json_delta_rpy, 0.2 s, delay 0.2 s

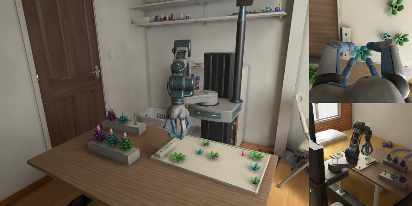R 560 45 118, 0 0 -100, 58 81 0, 52, tips 0 -35 157, 36 0 157, 0 36 157, -34 0 157. Base. Camera 1450 539 601, -78 -55 -30, -57 82 -4

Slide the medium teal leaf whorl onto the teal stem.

{"arm": {"position": {"x": -8.6, "y": -45.7, "z": 5.3}, "rotation": {"roll": -0.2, "pitch": 0.3, "yaw": -1.2}, "grip": 0.31}}
